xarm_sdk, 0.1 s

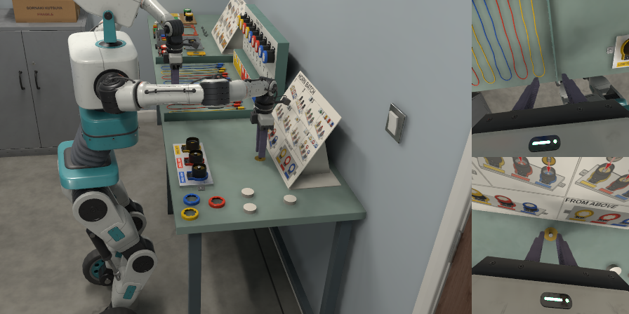R 561 -206 30, 0 0 -100, -14 -99 0, 32. L 330 194 131, 0 0 -100, -13 -99 0, 60. Base. Camera -80 -1683 937, 30 81 -50, 95 -32 5
right.set_servo_cartesian([560.6, -206.4, 30.4, -180.0, 0.0, -8.1])
right.set_gripper_position(210)
left.set_servo_cartesian([330.2, 194.4, 131.3, -180.0, 0.2, -7.5])
left.set_gripper_position(400)
base.move(0.0, 0.0, 0.0)

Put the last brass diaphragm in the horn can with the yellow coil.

right.set_servo_cartesian([560.6, -206.4, 20.4, -180.0, 0.0, -8.2])
